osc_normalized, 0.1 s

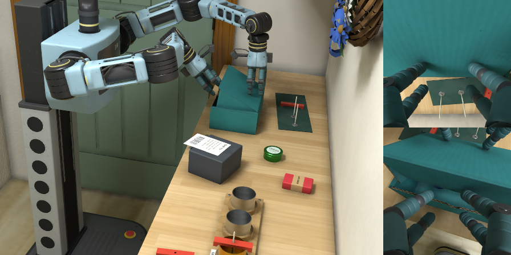R 440 166 103, 66 19 -73, 29 -96 0, 36, tips 19 -26 131, 19 26 131, -19 26 131, -19 -26 131. L 585 165 118, 9 0 -100, 2 100 0, 56, tips 18 36 131, 19 -36 131, -19 -36 131, -19 36 131. Base. Camera 673 -1438 785, -17 87 -47, 98 21 5

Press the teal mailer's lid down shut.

[0.000, 0.000, 0.000, 0.000, 0.000, 0.000, 0.31, 0.000, 0.000, 0.000, 0.000, 0.000, 0.000, 0.000, 0.000, 0.000, 0.000, 0.000, 0.000, 0.000, 0.000, 0.000, 0.000, 0.000, 0.000, 0.01, 0.000, 0.000, 0.000, 0.000, 0.000, 0.000, 0.000, 0.000, 0.000, 0.000, 0.000, 0.000, 0.000, 0.000, 0.000]
